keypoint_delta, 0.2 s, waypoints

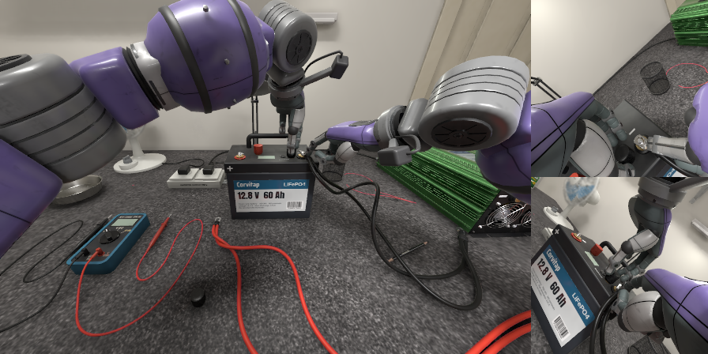R 144 169 350, -1 92 39, -47 -35 81, 0, tips 33 78 94, 29 110 121, 5 41 64, -10 37 59. L 66 141 416, 0 100 0, -23 0 -97, 32, tips 15 -23 124, 23 -69 125, 6 -70 125, -10 -40 67. Base. Head 0 29. Camera 347, 0 48 88, 100 0 0

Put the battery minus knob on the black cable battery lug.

R498506503505501494505502494t501500501i501489503m500500500r500500500 L500508501503500514497500487t500493499i500504499m500503499r500500499
